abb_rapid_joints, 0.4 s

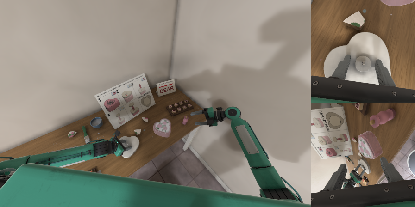R joints 16 32 -14 96 85 -78 -142, 568 -196 179, 14 82 -56, -29 -51 -81, 75. L joints 9 62 -61 119 16 -34 -146, 403 239 35, 48 -38 -79, -62 -78 0, 54. Torso joints 810. Base. Camera 132 10 779, 67 8 -74, 12 -99 0
T_ROB_R: MoveAbsJ [16.3,31.6,-14.4,96.4,84.8,-77.6,-141.9], vmax, fine, tool0;
T_ROB_R: g_MoveTo 74.9;
T_ROB_L: MoveAbsJ [9.0,62.4,-60.5,119.5,15.6,-34.1,-146.0], vmax, fine, tool0;
T_ROB_L: g_MoveTo 54.4;
Set_torso [809.5];
Set_base [0.0,0.0,0.0];

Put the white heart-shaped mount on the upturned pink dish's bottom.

T_ROB_L: MoveAbsJ [8.7,62.4,-60.4,119.5,15.0,-34.0,-145.7], vmax, fine, tool0;
T_ROB_L: g_MoveTo 22.6;
Set_base [0.2,0.0,0.0];
